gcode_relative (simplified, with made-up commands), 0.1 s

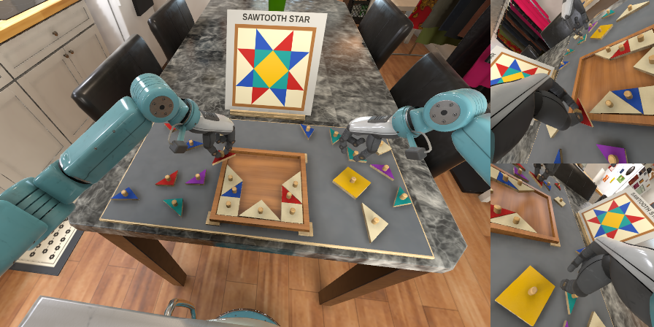R 536 -215 984, 1 1 -100, 65 76 2, 9, tips 15 30 124, 15 65 125, 6 43 73. L 492 119 989, 1 -1 -100, -63 78 -2, 0, tips 15 -36 124, 17 -58 125, 7 -45 63. Base. Camera 124 10 1417, 62 8 -78, 13 -99 0

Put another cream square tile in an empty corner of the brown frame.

T1 G91 G1 X13.2 Y-16.8 Z-0.4 A-0.2 B0.1 C0.1 S9.6
T2 G91 G1 X-15.9 Y-11.6 Z-0.9 A0.1 B0.0 C1.2 S0.0
